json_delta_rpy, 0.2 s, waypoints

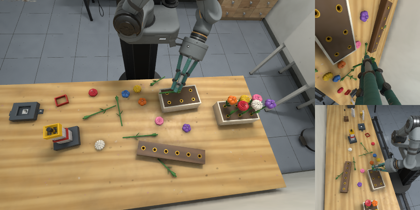R 446 131 168, 62 -36 -70, 70 65 29, 17. Base. Camera 764 -32 730, -40 12 -91, 10 99 9

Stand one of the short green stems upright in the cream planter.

{"arm": {"position": {"x": -17.8, "y": 22.0, "z": 0.0}, "rotation": {"roll": 9.9, "pitch": -6.2, "yaw": -7.8}, "grip": 0.10}, "base": {"forward": 0.0, "left": -0.6, "turn_left": 0.0}}
